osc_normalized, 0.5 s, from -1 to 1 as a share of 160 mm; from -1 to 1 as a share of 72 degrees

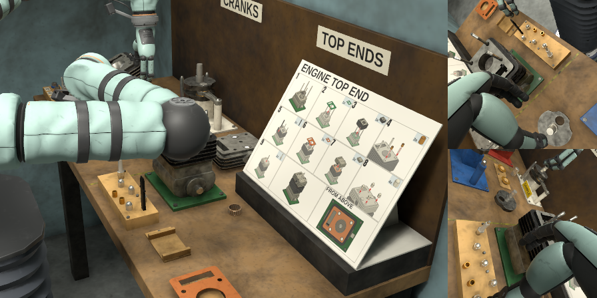R 375 64 964, 0 0 -100, 77 64 0, 71, tips 13 -2 105, 20 80 105, 5 83 105. L 517 305 1032, -2 44 -90, 2 90 44, 48, tips 13 -9 105, 20 -70 105, 5 -70 105. Base. Camera 71 -991 1477, 42 79 -44, 89 -46 2

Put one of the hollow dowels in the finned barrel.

[-0.005, 0.002, -0.140, 0.000, 0.000, 0.000, -0.41, 0.001, 0.038, 0.003, -0.001, -0.050, 0.003, -0.001, -0.047, 0.003, 0.000, 0.000, 0.000, 0.000, 0.000, 0.000, -0.19, 0.000, 0.000, 0.000, 0.000, 0.000, 0.000, 0.000, 0.000, 0.000, 0.000, 0.000, 0.000]
